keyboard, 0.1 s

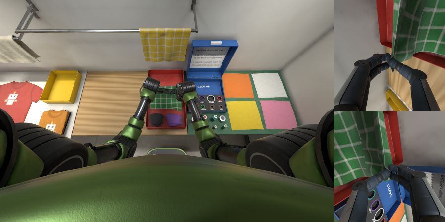R 81 825 494, -9 66 75, 11 -74 67, 0, tips 0 -6 142, 12 7 144, -12 7 144. L -107 798 495, -9 66 74, -11 73 -67, 0, tips 0 6 142, 12 -5 145, -12 -5 144. Base. Head 0 69. Camera 1015, 0 93 36, 100 0 0

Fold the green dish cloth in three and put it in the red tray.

-
